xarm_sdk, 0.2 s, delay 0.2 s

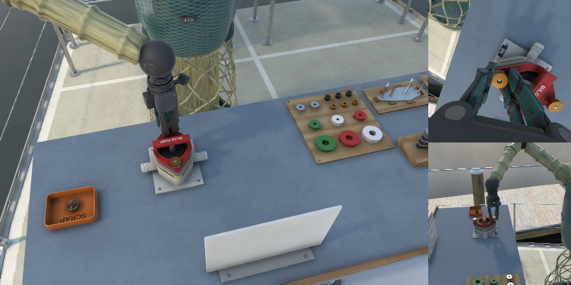R 628 -87 123, 0 0 -100, 94 34 0, 25. Base. Camera 1305 -17 879, -62 6 -78, 10 100 0
arm.set_servo_cartesian([628.4, -86.6, 123.3, -179.8, 0.0, 110.1])
arm.set_gripper_position(191)
base.move(0.0, 0.0, 0.0)

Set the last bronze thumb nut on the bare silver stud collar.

arm.set_servo_cartesian([628.6, -85.9, 120.1, -179.8, 0.0, 110.1])
arm.set_gripper_position(284)
base.move(0.1, 0.0, 0.0)
